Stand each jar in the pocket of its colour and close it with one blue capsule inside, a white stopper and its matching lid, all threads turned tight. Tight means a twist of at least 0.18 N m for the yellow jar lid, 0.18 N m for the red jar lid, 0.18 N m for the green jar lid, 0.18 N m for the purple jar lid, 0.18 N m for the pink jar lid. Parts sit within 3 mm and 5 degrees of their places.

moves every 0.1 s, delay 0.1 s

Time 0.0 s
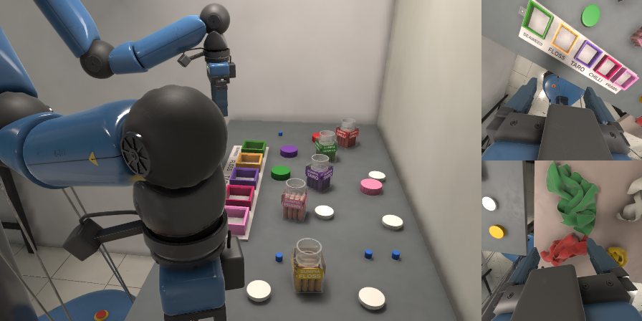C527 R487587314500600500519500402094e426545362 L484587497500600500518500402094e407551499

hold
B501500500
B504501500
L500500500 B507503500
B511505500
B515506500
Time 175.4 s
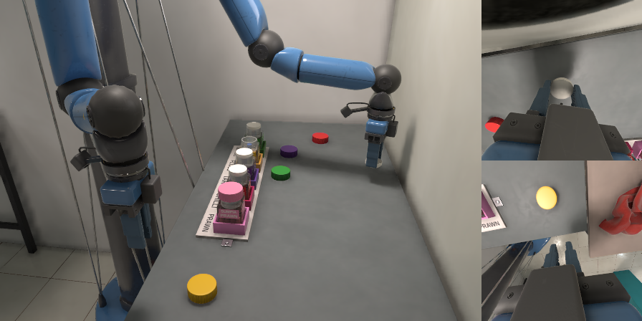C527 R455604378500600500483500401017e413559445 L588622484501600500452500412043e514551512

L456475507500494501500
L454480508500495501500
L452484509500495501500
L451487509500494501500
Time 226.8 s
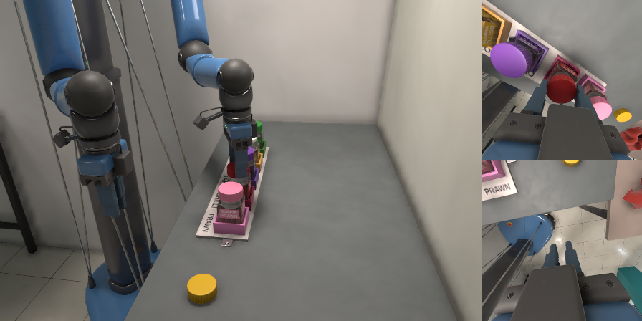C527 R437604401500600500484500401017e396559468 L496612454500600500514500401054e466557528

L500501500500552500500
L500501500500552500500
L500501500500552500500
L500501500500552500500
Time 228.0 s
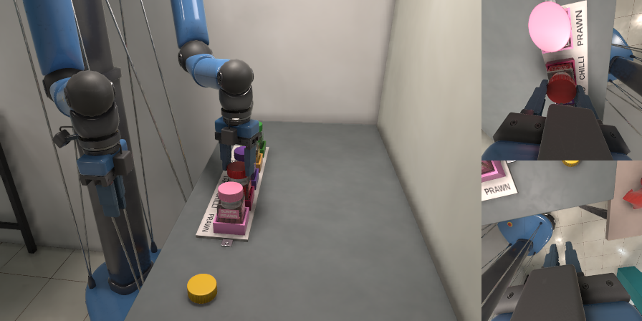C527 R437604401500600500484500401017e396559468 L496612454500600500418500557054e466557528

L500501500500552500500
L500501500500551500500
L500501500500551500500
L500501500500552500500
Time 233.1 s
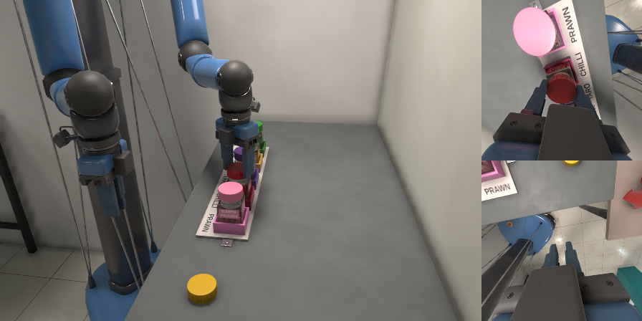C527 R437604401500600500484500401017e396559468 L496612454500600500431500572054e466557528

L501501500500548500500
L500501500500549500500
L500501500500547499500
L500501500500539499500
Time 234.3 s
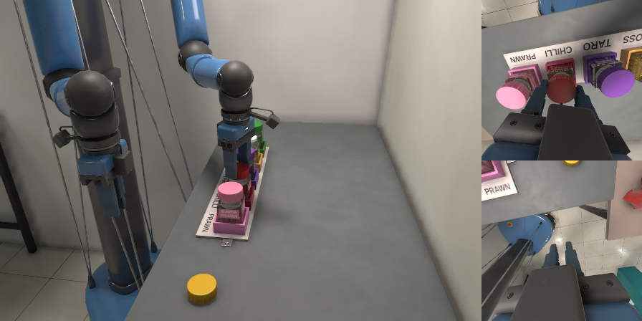C527 R437604401500600500484500401017e396559468 L496613454500600500551500586054e466557528

L500500500500497500500
hold
hold
hold
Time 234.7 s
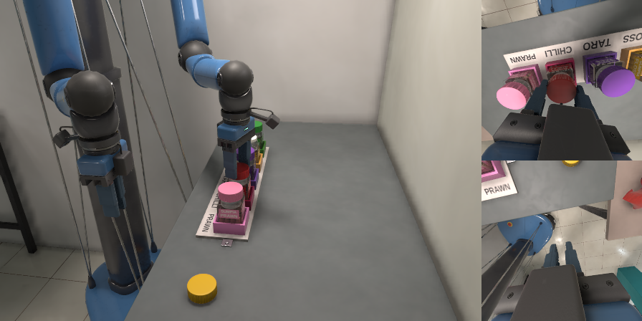C527 R437604401500600500484500401017e396559468 L496613454500600500550500586054e466557528

hold
L500500500500499500512
hold
hold
hold
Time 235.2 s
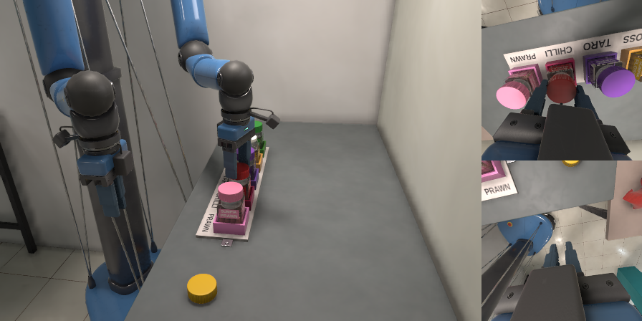C527 R437604401500600500484500401017e396559468 L496613454500600500550500587054e466557528

hold
hold
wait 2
R510500495500495500540 L500491500
R522500490500489500540 L501482502500499500500
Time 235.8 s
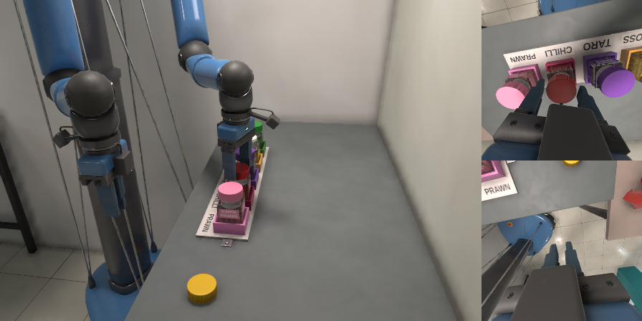C527 R438604401500600500484500401017e396559468 L496612454500600500550500587066e466557528

R534500484500483500540 L506478512500493500500
R542501481500480500540 L511478525500486500500
R545504479500479500540 L515482536500479500500
R545508480500479500537 L518486544501474500500
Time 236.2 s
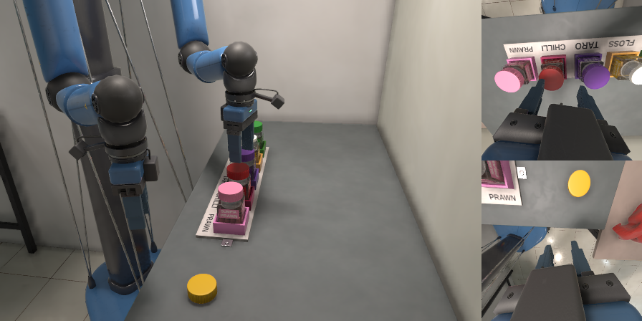C527 R453605393500600501511501401044e403560457 L499603461500600499536501593066e466558531

R544513481500479500500 L520489548501472500500
R542518481499479499500 L520492548500472500500
R536524483499479499500 L520494548500472500500
R529529486500480499500 L520495548501472500500
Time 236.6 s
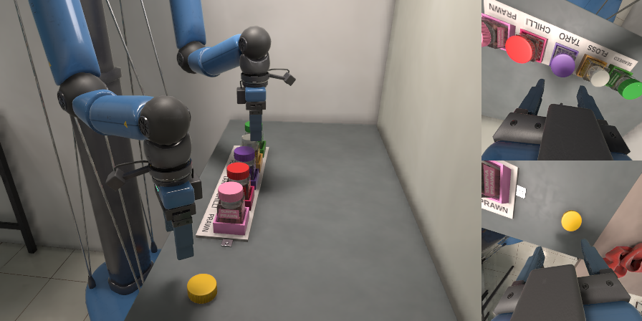C527 R472612384499600500542500409074e416559443 L509598481500600499495501600066e463560542

R519529491500483499500 L520496548501471500500
R510527495500487499500 L520497548501471500500
R503521498499493499500 L520498549501472500500
R500514500 L521499549501472500500
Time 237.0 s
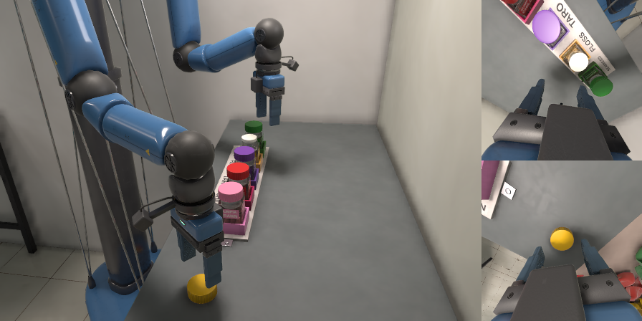C527 R479624380500600501562501422074e423556436 L518596502500600499453500588066e458560549

R499508501500500500500 L521501549501471499500
L521502549501471499500
L521505549501472500500
L521507548501472500500
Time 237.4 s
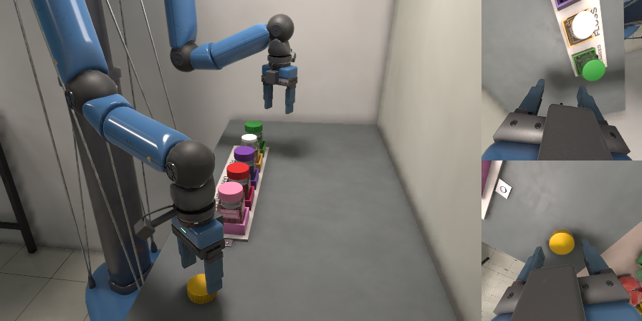C527 R479627380500600500562500422074e423556436 L528597523500600499420500561066e456560550

L521509548501472500500
L521511547501472500500
L519511542501472500500
R500500500 L515510535501472500500
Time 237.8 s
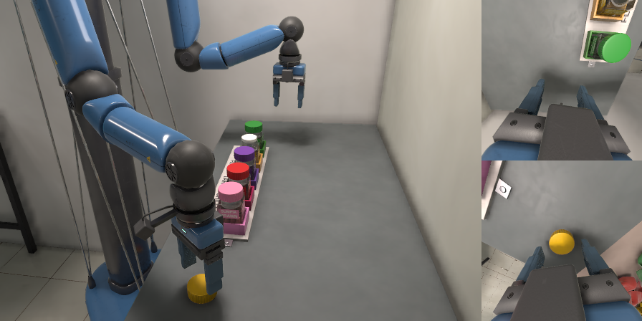C527 R479627380500600500562500422074e423556436 L537601543499600499403500522066e459560550

L511508525501476499500
L507505515501482499500
L504502507500490500500
L501500502500497500500
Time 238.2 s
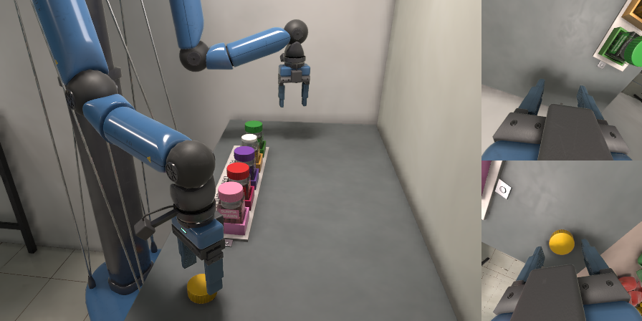C527 R479627380500600500562500422074e423556436 L542604552500600500400500490066e463560550

hold
hold
R499507500
R499514500
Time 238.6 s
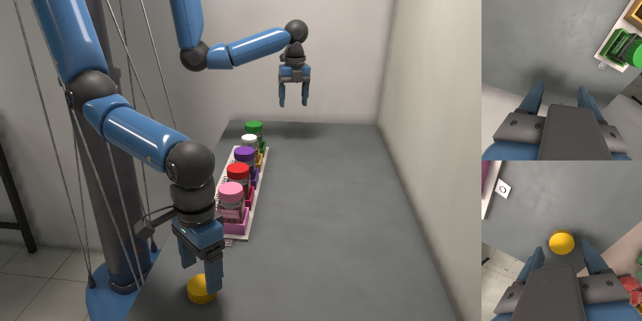C527 R479627380500600500562500422074e423556436 L542604553500600500401500489066e463560550

R499516500
R500514500500500500466
R500510500
R500505500
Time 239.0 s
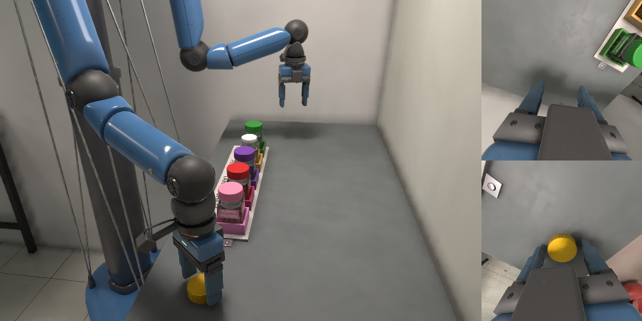C527 R479634380500600501562501422074e424555435 L542604553500600500401500490066e463560550

R500502500
hold
hold
hold
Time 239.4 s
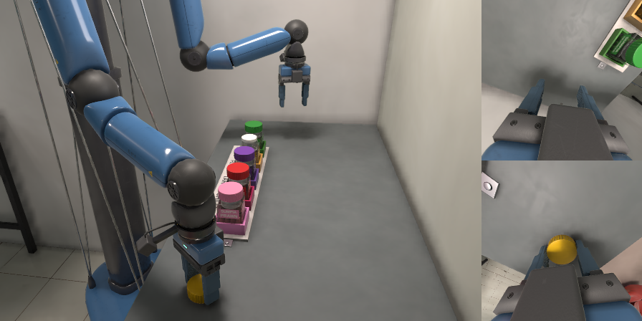C527 R479635380500600501562501422054e425555435 L542604553500600500401500490066e463560550

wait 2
R500496500
R500490501500499500500
R500478505500493500500
R501467511500486500500
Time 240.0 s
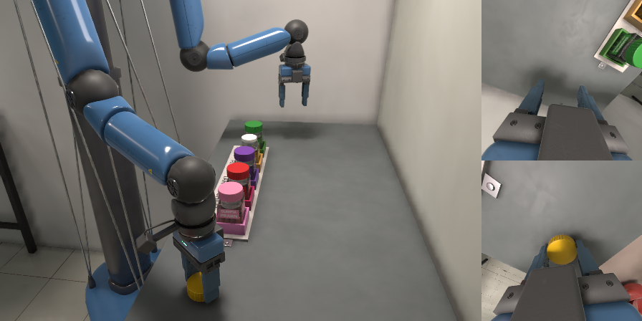C527 R479633380500600501563501422054e424555435 L542604553500600500401500490066e463560550

R503462522500480500500
R506463532500476500500
R507468540500474500500
R507472544501474500500
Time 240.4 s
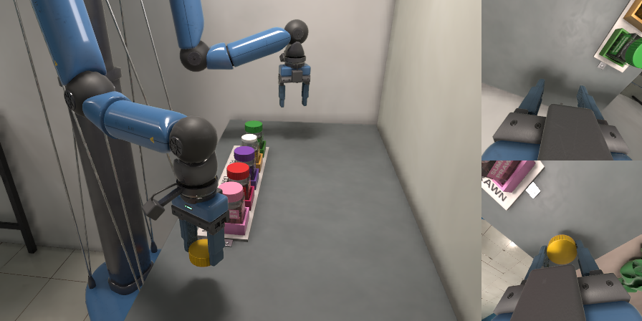C527 R480618389500600500582500443054e420558442 L542604552500600500401500490066e463560550

R507476546501473500500
R508479547501473500500
R508482549500473500500
R508485550500474500500
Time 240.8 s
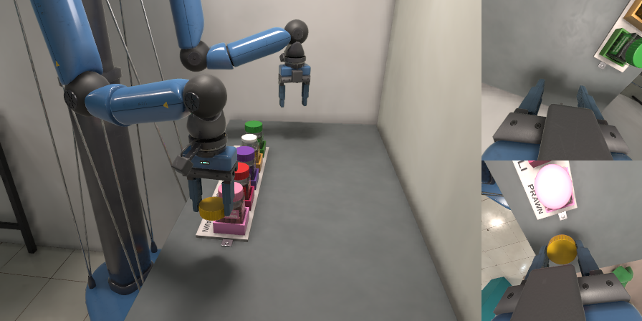C527 R484607409500600500598500479054e416559449 L542604553500600500401500490066e463560550

R508487550501474501500
R509489551501473501500
R509491551501473500500
R509492551501474500500
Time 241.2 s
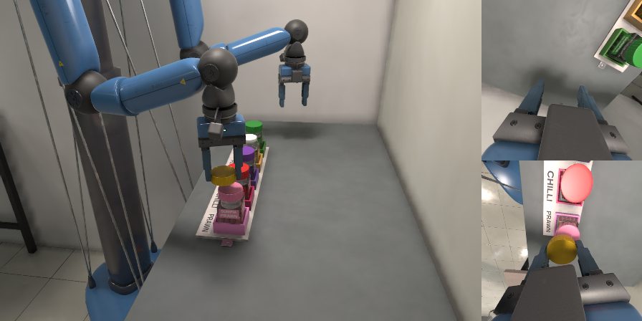C527 R489601430500600499598500519054e415560453 L542604553500600500401500490066e463560550

R509493551501474500500
R508494552501473500500
R508496552501473500500
R509497552501474500500
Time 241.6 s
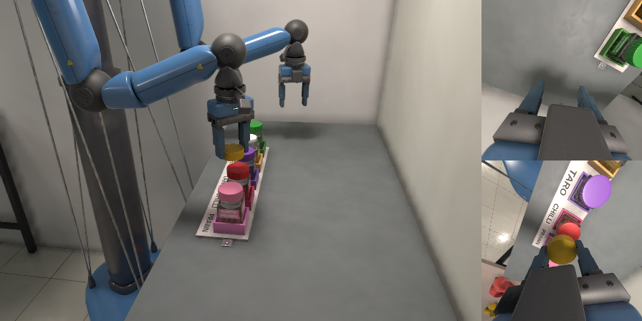C527 R493597452500600500583500556054e416560456 L542604553500600500401500490066e463560550

R510498552501474500500
R509500552501473500500
R509502552501473500500
R509504552501474499500
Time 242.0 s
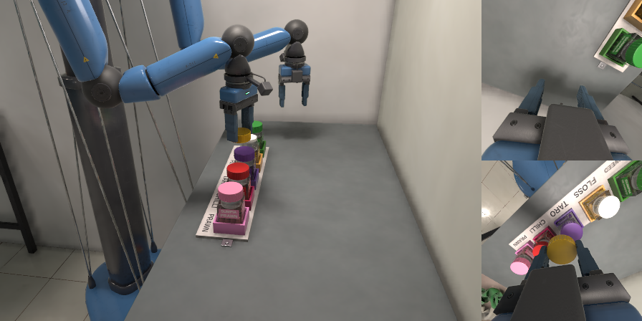C527 R498597475499600500554501584054e422558460 L542604553500600500401500490066e463560550

R508507549500474499500
R508510544500474500500
R506513535501478500500
R505516525501484500500
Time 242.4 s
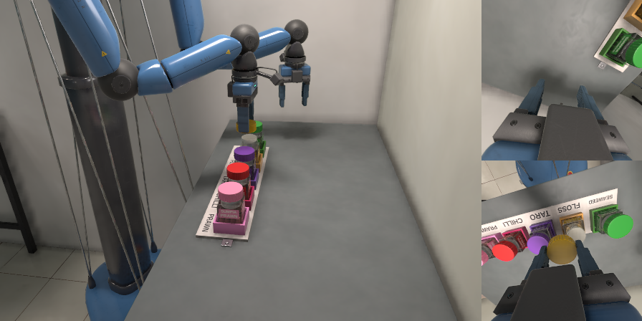C527 R502600496500600499517501599054e429556467 L542604553500600500401500490066e463560550

R502515513501491500500
R501512504
R500508499
hold
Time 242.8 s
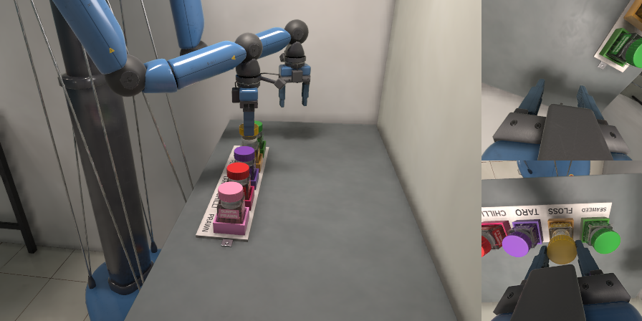C527 R504606503499600500501500600054e432555470 L542604553500600500401500490066e463560550

hold
R500500500
hold
hold
R500503500
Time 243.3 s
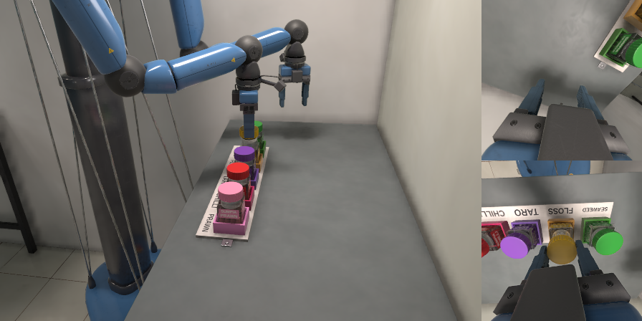C527 R504607502500600500502500600054e431555469 L542604553500600500401500490066e463560550

R500506500
R500508500
R500508500
R499507500
